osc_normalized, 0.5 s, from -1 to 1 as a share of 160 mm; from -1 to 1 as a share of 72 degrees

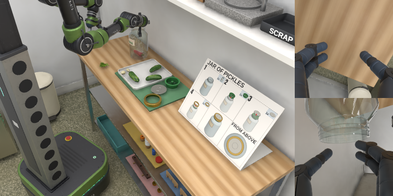R 655 -110 225, 59 63 -50, -73 68 0, 42, tips 0 -30 145, 12 29 147, -12 29 147. L 559 165 78, 3 -27 -96, -100 3 -4, 60, tips 0 39 145, 12 -38 147, -12 -38 147. Base. Camera -541 -1151 934, 60 49 -63, 63 -78 -1

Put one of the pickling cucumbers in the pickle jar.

[-0.193, -0.149, 0.136, -0.128, 0.083, 0.047, 0.24, 0.000, -0.016, 0.001, 0.000, 0.018, 0.000, 0.000, 0.018, 0.000, 0.000, 0.000, 0.000, 0.000, 0.000, 0.000, 0.04, 0.000, 0.000, 0.000, 0.000, 0.000, 0.000, 0.000, 0.000, 0.000, 0.000, 0.000, 0.000]
